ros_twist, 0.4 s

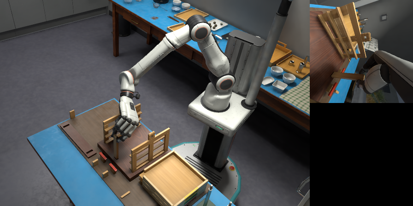R 648 -222 190, 68 -13 -72, 25 97 6, 7, tips 19 48 176, 22 87 177, 9 64 89, -15 61 80, -31 58 74. Base. Camera 1356 468 1255, -63 -43 -65, -62 78 7

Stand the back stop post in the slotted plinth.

twist: {linear: {x: 0.000, y: -0.003, z: -0.027}, angular: {x: 0.00, y: 0.00, z: 0.00}}
gripper: {position: 0.000}
thumb: {thumb_x: 0.000, thumb_y: 0.000, thumb_z: 0.000}
index: {index_x: 0.000, index_y: 0.000, index_z: 0.000}
middle: {middle_x: 0.000, middle_y: 0.000, middle_z: 0.000}
ring: {ring_x: 0.000, ring_y: 0.000, ring_z: 0.000}
little: {little_x: 0.000, little_y: 0.000, little_z: 0.000}
cmd_vel: {linear: {x: 0.000, y: 0.000}, angular: {z: 0.000}}
